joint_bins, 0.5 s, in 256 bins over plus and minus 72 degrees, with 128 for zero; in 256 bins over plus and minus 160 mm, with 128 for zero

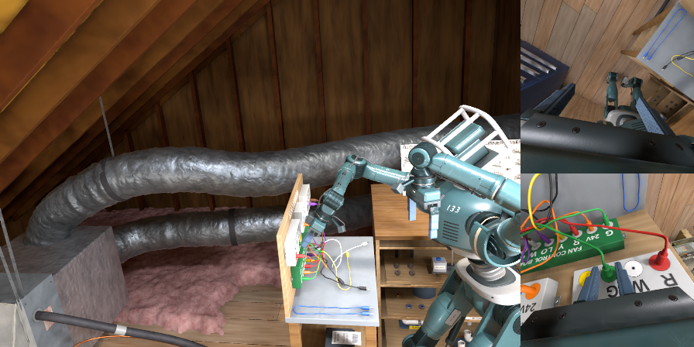R joints 111 29 -106 92 74 -80 -93, 590 -156 234, 52 -20 -83, 38 93 1, 28. L joints 160 48 -119 99 -43 110 -132, 331 250 448, 0 0 -100, 0 -100 0, 110. Torso joints 380. Base. Camera 886 1316 1038, -10 -94 -32, -98 14 -11

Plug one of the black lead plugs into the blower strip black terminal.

129 126 129 127 131 123 133 64 128 128 128 128 128 128 128 255 128 128 128 128
